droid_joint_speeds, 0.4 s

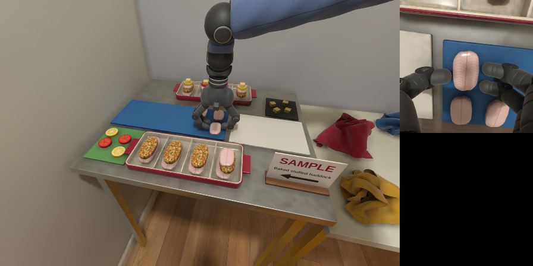R joints 122 28 -117 115 -69 21 97, 680 -87 22, 0 0 -100, 22 98 0, 43, tips 0 -34 159, 15 32 160, -15 32 160. Torso joints 532. Base. Head -2 41. Camera 140 -8 475, 75 -3 -66, -4 -100 0

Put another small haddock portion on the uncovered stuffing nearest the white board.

[-0.01, 0.00, 0.00, 0.00, 0.00, -0.01, 0.00, 0.73, 0.000, 0.006, 0.000, 0.000, -0.006, 0.000, 0.000, -0.006, 0.000, 0.000, 0.000, 0.000, 0.000, 0.00, 0.00]
